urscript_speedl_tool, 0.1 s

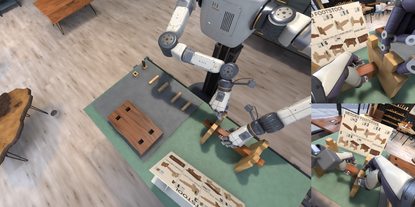R 261 760 315, 27 94 -23, -64 -1 -77, 13, tips 16 28 125, 15 66 125, 7 45 63, -10 43 56, -22 42 51. L 274 850 245, -32 89 33, 73 1 68, 24, tips 14 -27 124, 21 -66 125, 4 -65 125, -13 -64 122, -28 -63 110. Base. Camera 946, -9 88 46, 100 10 0

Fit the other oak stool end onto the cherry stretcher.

speedl(in_tool([0.002, -0.004, -0.053, 0.00, 0.00, 0.00]), a=5) # right
rq_move(215) # right
set_thumb([0.000, 0.000, 0.000]) # right
set_index([0.000, 0.000, 0.000]) # right
set_middle([0.000, 0.000, 0.000]) # right
set_ring([0.000, 0.000, 0.000]) # right
set_little([0.000, 0.000, 0.000]) # right
speedl(in_tool([0.000, 0.000, 0.000, 0.00, 0.00, 0.00]), a=5) # left
rq_move(232) # left
set_thumb([0.000, 0.000, 0.000]) # left
set_index([0.000, 0.000, 0.000]) # left
set_middle([0.000, 0.000, 0.000]) # left
set_ring([0.000, 0.000, 0.000]) # left
set_little([0.000, 0.000, 0.000]) # left
set_base([0.000, 0.000, 0.00])
